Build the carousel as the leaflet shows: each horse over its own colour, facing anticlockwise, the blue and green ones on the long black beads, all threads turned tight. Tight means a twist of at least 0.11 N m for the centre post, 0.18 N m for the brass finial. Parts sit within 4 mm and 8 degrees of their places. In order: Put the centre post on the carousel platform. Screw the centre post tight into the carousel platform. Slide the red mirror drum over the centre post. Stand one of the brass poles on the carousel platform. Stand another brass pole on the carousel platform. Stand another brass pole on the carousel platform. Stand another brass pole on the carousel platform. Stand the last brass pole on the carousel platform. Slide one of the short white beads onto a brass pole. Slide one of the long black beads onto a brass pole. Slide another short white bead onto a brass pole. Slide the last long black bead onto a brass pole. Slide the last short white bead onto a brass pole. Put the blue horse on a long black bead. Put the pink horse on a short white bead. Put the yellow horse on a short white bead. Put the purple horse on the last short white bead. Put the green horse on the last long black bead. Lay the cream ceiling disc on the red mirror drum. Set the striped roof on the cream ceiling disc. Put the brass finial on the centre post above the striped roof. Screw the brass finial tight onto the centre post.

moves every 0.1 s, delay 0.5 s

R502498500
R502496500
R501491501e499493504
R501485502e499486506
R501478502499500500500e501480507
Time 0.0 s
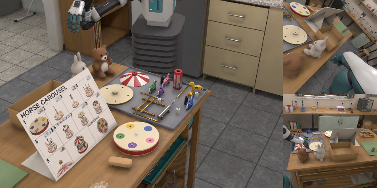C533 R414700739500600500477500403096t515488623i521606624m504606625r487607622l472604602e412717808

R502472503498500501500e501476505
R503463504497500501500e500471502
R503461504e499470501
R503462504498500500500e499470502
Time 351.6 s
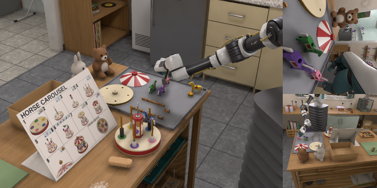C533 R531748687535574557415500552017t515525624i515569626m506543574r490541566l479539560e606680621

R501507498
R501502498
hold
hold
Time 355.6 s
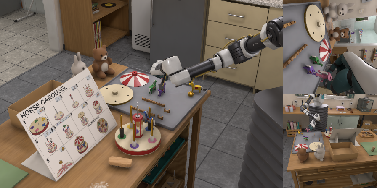C533 R525731648534574557414500552006t515530624i516558625m507544563r490542556l478541551e608683619

R489485443500499499500
R490485442
R490486443
R490485443
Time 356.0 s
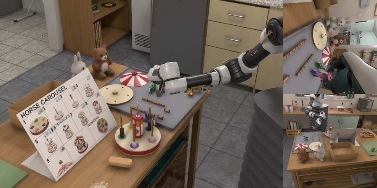C533 R520726625534574558414499551006t515530624i516558625m507545562r490543556l478542551e603697601

R490485443
R490485443500499501500
R491486443
R492491447
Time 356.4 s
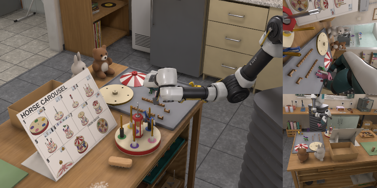C533 R516720603534574558413500550006t515530624i516558625m507545562r490543556l478542551e596705578

R493501454
R495510468
R498516484
R500515496
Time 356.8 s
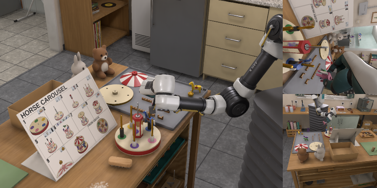C533 R512715580533574558413500550006t515530624i516558625m507545562r490543556l478542551e589705554

R502508500
R502501500
hold
hold
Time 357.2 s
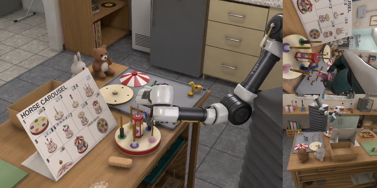C533 R508715561533574559413500549006t515530624i516558625m507545562r490543556l478542551e587702539

hold
hold
R501499500
hold
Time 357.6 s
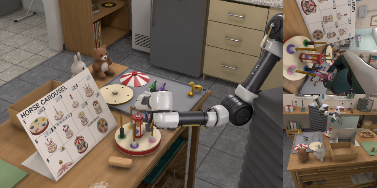C533 R508719561533574558413500549006t515530624i516558625m507545562r490543556l478542551e588702538

hold
Rt502513497i502489497
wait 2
R502508499501500499500
R502516499503501498500
R502518499
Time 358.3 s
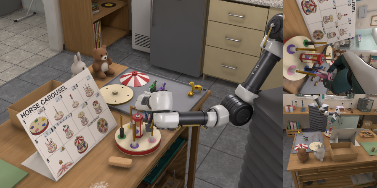C533 R508720561533574558413500549006t515530624i516558625m507545562r490543556l478542551e588702538

R501513499
R501512499
R501516499
R501525499
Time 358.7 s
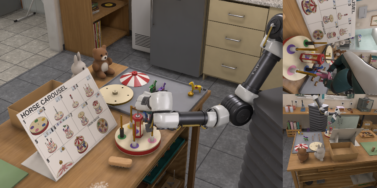C533 R508720561533574559413500549006t516532624i516559626m507545562r490543556l478542551e588702538

R501534500
R502538500
R502536499
R501526499500500500500
